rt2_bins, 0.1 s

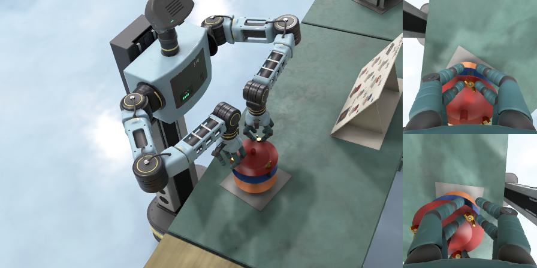R 357 -134 970, 0 -6 -100, -100 -1 0, 18, tips 18 -17 131, 19 18 131, -19 17 131, -19 -17 131. L 380 20 967, -2 5 -100, 90 43 0, 19, tips 18 18 131, 19 -17 131, -19 -18 131, -19 17 131. Base. Camera 1009 -953 2292, -46 49 -74, 81 57 -13

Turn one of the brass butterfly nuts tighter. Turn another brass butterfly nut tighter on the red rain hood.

0 128 128 128 128 128 128 213 128 128 128 128 128 128 128 128 128 128 128 128 128 128 128 128 128 128 237 128 128 128 128 128 128 128 128 128 128 128 128 128 128 128
